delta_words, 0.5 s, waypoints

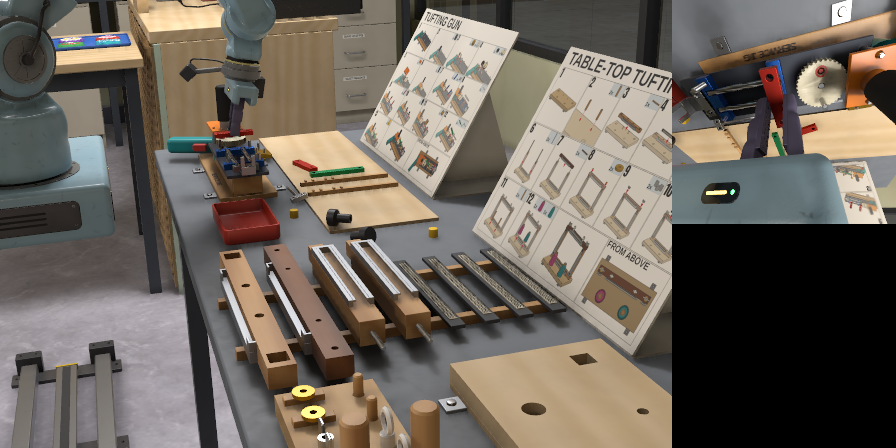R -199 368 1595, -20 98 -5, -26 0 97, 15. Base. Camera 1218, -1 33 94, 100 4 0

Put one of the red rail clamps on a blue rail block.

R right 1 down 9 tipaway 0 close 6 B500500500
